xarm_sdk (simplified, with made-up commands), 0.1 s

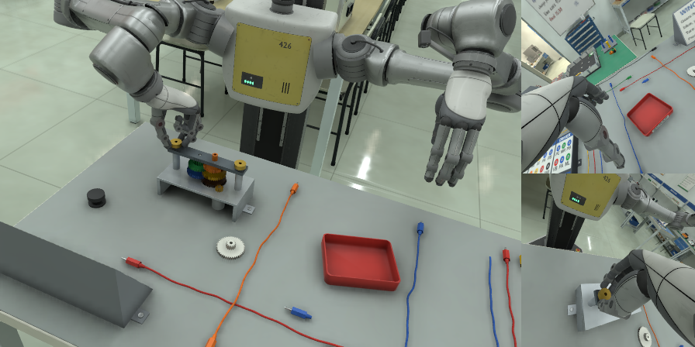R 581 -84 125, 0 0 -100, -74 67 0, 19, tips 15 31 134, 26 67 135, 6 67 136, -11 47 60. L 601 413 245, 0 0 -100, -100 0 0, 104, tips 9 10 133, 25 -112 135, 6 -113 135, -11 -113 131. Camera 1286 244 648, -78 -15 -61, -27 96 11
right.set_servo_cartesian([581.2, -84.2, 125.4, -179.9, -0.2, -131.9])
right.set_gripper_position(158)
right.move_thumb(15.4, 31.5, 134.1)
right.move_index(26.0, 66.8, 135.4)
right.move_middle(6.1, 67.2, 135.6)
right.move_ring(-10.7, 46.8, 60.3)
left.set_servo_cartesian([600.9, 412.8, 245.5, 179.9, -0.1, -90.0])
left.set_gripper_position(850)
left.move_thumb(8.8, 10.0, 133.1)
left.move_index(24.9, -112.4, 134.9)
left.move_middle(6.5, -112.6, 135.3)
left.move_ring(-11.3, -113.2, 131.3)

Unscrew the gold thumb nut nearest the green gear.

right.set_servo_cartesian([581.2, -84.0, 126.1, -179.9, -0.2, -147.5])
right.set_gripper_position(161)
right.move_thumb(15.7, 31.9, 133.9)
right.move_index(25.9, 67.7, 135.4)
right.move_middle(6.1, 67.8, 135.6)
right.move_ring(-10.7, 46.1, 60.4)
left.set_servo_cartesian([601.1, 412.9, 245.3, 179.9, -0.1, -90.0])
